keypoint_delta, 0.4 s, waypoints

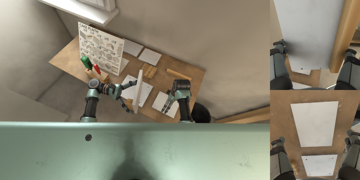R 240 752 266, 0 100 0, -49 0 -87, 126, tips 0 -89 137, 12 88 138, -12 88 138. L 8 543 215, 96 -5 -28, -27 11 -96, 126, tips 0 81 140, 12 -81 142, -12 -81 142. Base. Camera 830, 0 91 42, 100 0 0

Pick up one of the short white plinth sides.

R498542499501500501500501501t500500500i500500500m500500500 L500499500500501500500501500t500453510i500545509m500540509
